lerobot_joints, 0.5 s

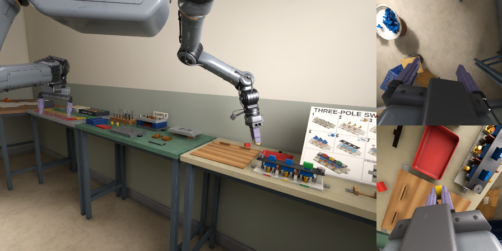R joints 66 -7 110 90 52 -17 -80, 314 -571 89, -8 -25 -96, -100 -2 9, 14. L joints -23 15 3 129 14 -100 12, 314 358 177, 10 20 -97, 38 -91 -15, 94. Torso joints 609. Base. Camera -573 -210 334, 98 -4 -21, -3 -100 5
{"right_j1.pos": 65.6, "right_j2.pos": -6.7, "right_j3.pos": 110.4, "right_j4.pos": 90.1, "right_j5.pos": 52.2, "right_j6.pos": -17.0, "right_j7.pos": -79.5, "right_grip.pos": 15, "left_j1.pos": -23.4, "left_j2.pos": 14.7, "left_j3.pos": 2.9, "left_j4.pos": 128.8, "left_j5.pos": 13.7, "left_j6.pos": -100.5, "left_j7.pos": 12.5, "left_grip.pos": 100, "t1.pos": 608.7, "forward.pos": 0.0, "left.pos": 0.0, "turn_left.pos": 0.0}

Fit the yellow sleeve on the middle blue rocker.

{"right_j1.pos": 64.0, "right_j2.pos": -0.4, "right_j3.pos": 114.4, "right_j4.pos": 99.7, "right_j5.pos": 49.3, "right_j6.pos": -20.3, "right_j7.pos": -67.9, "right_grip.pos": 0, "left_j1.pos": -23.4, "left_j2.pos": 14.7, "left_j3.pos": 2.8, "left_j4.pos": 128.8, "left_j5.pos": 13.7, "left_j6.pos": -100.4, "left_j7.pos": 12.5, "left_grip.pos": 100, "t1.pos": 608.8, "forward.pos": 0.0, "left.pos": 0.0, "turn_left.pos": 0.0}
